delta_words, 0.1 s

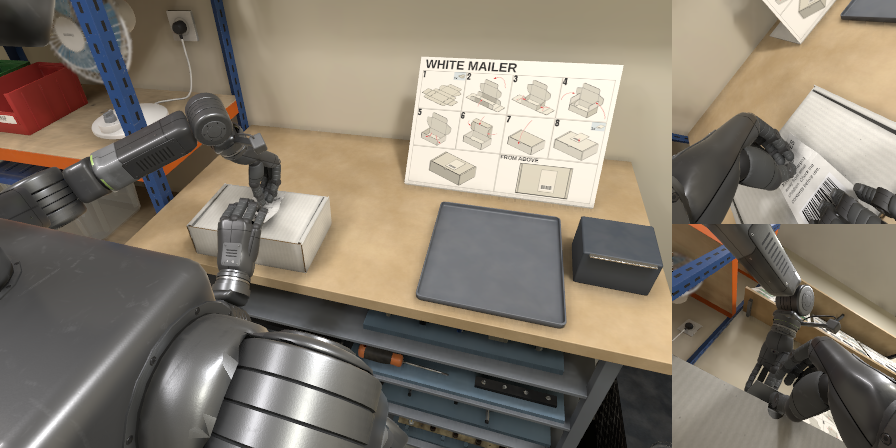R -213 512 691, 14 17 98, 5 -99 16, 18, tips 15 28 125, 21 61 125, 4 61 125, -12 61 122, -27 62 109. L -187 529 771, -8 99 -12, -60 -15 -79, 2, tips 15 -36 125, 21 -52 124, 4 -54 124, -12 -57 122, -27 -60 109. Base. Camera 1470, -4 62 78, 100 7 0

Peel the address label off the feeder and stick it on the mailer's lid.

R left 3 up 1 near 10 tipaway 0 close 1t499501499i500500500m500500500r500501500l500501501 L left 2 down 9 away 2 tipleft 1 open 11t500499499i501485504m500493504r500499500l500500500 B500500500
